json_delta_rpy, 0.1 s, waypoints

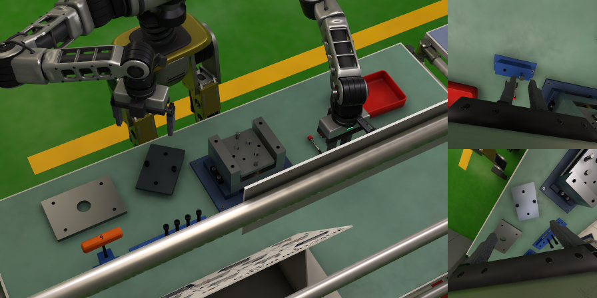R 378 -270 1141, 0 0 -100, 72 69 0, 110. L 612 125 1027, 0 0 -100, -11 -99 0, 27. Base. Camera 1295 -699 2374, -49 35 -80, 56 83 2

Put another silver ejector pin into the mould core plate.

{"right": {"position": {"x": 0.9, "y": -0.4, "z": -0.2}}, "left": {"position": {"x": 0.1, "y": 0.5, "z": 0.2}, "rotation": {"roll": -0.1, "pitch": -0.3, "yaw": 0.1}}, "base": {"forward": 0.0, "left": 0.1, "turn_left": 0.0}}
